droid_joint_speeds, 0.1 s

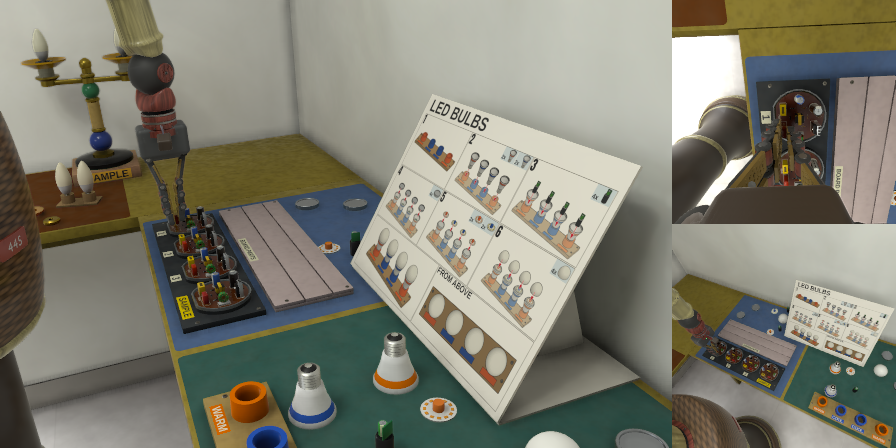R joints -62 33 49 87 0 11 -56, 256 421 837, 0 0 -100, 89 46 0, 7. Torso joints 404. Base. Camera 735 -705 1286, -13 91 -39, 99 11 -6

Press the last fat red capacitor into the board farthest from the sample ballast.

[0.00, 0.00, 0.00, 0.00, 0.00, 0.00, 0.00, 1.00, 0.000, 0.000, 0.000, 0.00]
